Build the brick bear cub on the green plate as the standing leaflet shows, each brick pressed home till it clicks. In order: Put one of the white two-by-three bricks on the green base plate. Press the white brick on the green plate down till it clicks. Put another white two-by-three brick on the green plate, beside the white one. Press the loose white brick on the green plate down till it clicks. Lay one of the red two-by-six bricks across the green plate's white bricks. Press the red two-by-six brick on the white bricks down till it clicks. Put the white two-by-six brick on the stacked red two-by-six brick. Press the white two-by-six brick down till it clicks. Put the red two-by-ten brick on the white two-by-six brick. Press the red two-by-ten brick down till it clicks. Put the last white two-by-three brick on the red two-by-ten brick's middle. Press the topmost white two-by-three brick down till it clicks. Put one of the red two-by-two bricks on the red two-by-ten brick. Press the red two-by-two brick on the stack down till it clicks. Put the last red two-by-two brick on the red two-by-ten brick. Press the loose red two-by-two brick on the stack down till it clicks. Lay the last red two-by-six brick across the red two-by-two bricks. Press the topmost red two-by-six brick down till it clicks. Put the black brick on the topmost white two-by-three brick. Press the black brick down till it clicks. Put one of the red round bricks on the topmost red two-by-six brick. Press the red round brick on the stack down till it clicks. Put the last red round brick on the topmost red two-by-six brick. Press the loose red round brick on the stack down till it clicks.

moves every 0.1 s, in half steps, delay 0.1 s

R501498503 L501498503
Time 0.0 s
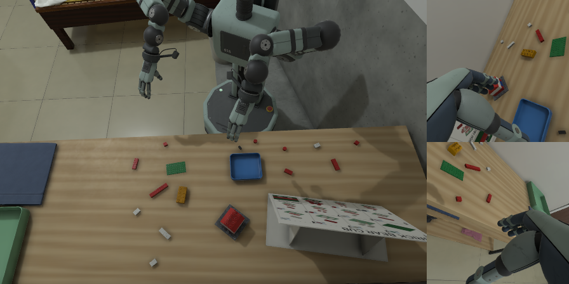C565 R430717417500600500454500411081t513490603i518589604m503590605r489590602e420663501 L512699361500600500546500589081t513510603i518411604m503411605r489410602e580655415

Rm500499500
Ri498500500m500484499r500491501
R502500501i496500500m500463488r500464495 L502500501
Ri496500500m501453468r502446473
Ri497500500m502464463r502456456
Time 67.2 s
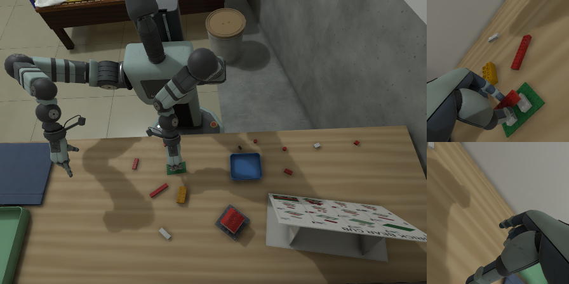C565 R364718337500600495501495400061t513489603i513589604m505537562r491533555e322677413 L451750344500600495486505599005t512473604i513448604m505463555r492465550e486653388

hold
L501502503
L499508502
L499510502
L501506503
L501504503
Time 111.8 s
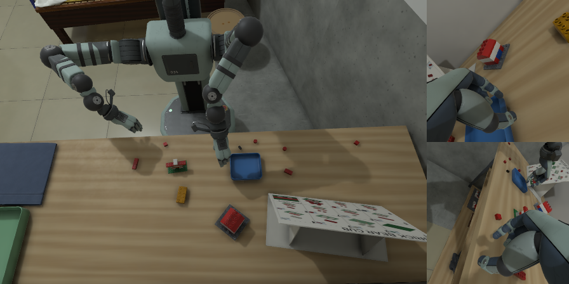C565 R407743384505600499594495466021t513516604i513563606m505537562r491534555e334695440 L502741347497600493471506596016t513480604i512441605m506463563r492466555e527654422

L608502521501490498500e573510529
L610502520501490498500
L610504520501490498500
L608502521501490498500
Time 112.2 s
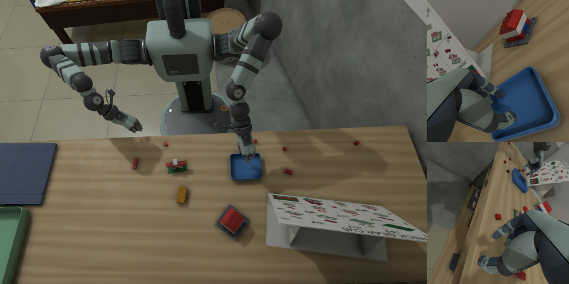C565 R407743384505600499594495466021t513516604i513563606m505537562r491534555e334695440 L522742351497600493464506593016t513480604i512441605m506463563r492466555e539655428

L608502521501490498500
L608502519501488498500
L610502520501488498500
L608502521501490498500
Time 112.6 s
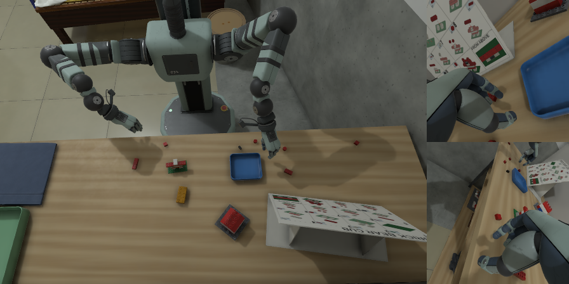C565 R407743384505600499594495466021t513516604i513563606m505537562r491534555e334695440 L545743355499600494458505590016t513480604i512441605m506463563r492466555e551658436

L608502521501490498500
L608502521501488498500e542526532
L608502521501488498500
L607502523501490498500
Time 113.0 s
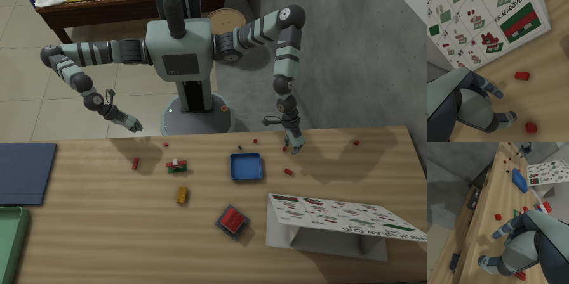C565 R407743384505600499594495466021t513516604i513563606m505537562r491534555e334695440 L568744359500600494451505587016t513480604i512440605m506463563r492466555e561663444

L607502523501490498500
L606500520499490497500
L606502520499490497500
L606502520500490500500
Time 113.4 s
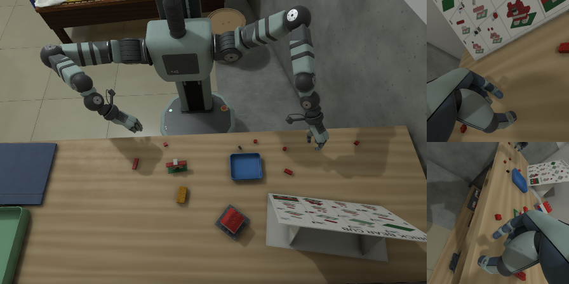C565 R407743384505600499594495466021t513516604i513563606m505537562r491534555e334694440 L594745363501600495444505583016t513480604i512440605m506463563r492466555e568669449

L605502522501488498500
L605502522501488498500
L601502520501490498500
L598502518500490500500
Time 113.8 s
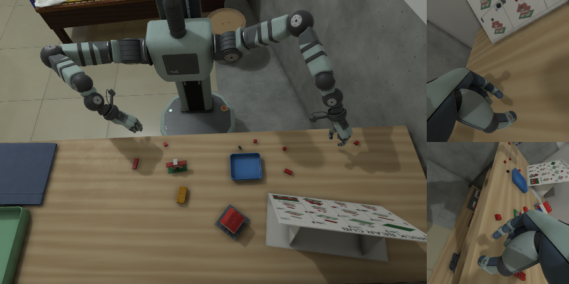C565 R407743384505600499594495466021t513516604i513563606m505537562r491534555e334694440 L614746367502600496438505578016t513480604i512440605m506463563r492466555e570673448

L588502516498492499500
L575502514499492497500
L555506511501492498500
L536508508501494498500
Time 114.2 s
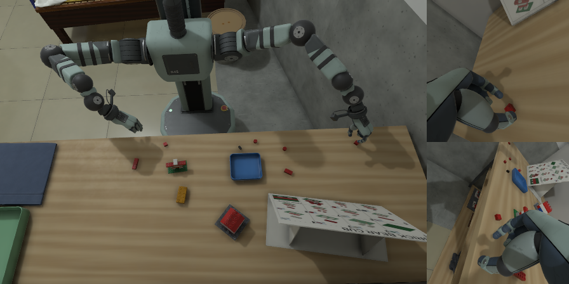C565 R407743384505600499594495466021t513516604i513563606m505537562r491534555e334694440 L633747370502600496433505574016t513480604i512440605m506463563r492466555e573680444

L518504504500496500500
hold
hold
hold
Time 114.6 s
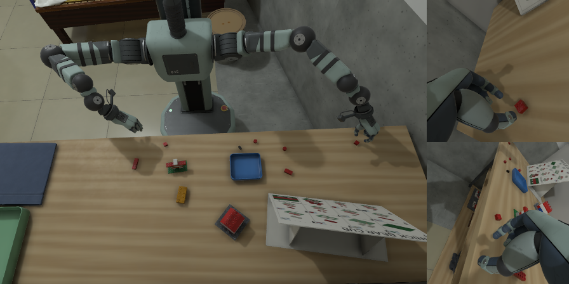C565 R407743384505600499594495466021t513516604i513563606m505537562r491534555e334694440 L639749371503600497431504572016t513480604i512441605m506463563r492466555e573683441

hold
hold
L496498500
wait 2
R499500502
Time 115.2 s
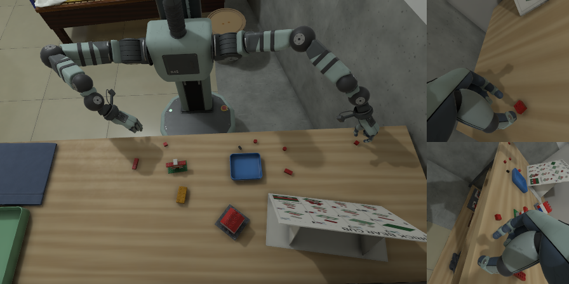C565 R407743384505600499594495466021t513516604i513563606m505537562r491534555e334694440 L638749371503600497431504572016t513480604i512440605m506463563r492466555e573682441

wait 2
L499506502
L500514500
L501524498499498497500
L502526496
L499526497
